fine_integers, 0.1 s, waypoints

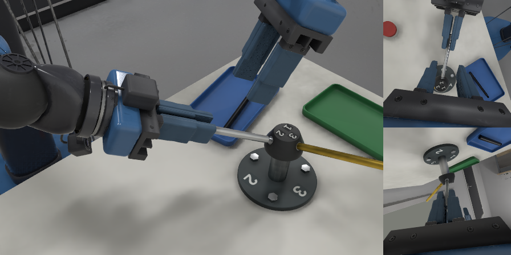R 651 65 137, 41 81 -42, -87 49 9, 9. L 676 125 195, -15 -40 -91, -90 44 -4, 40. Camera 929 -186 498, -55 46 -70, 64 77 0
65106,6459,13655,-10075,18284,7508,939,67582,12498,19451,14592,-23552,3777,4000

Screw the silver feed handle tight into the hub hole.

65060,6454,13676,-3578,21948,11388,645,67548,12452,19408,14594,-23552,3778,4000
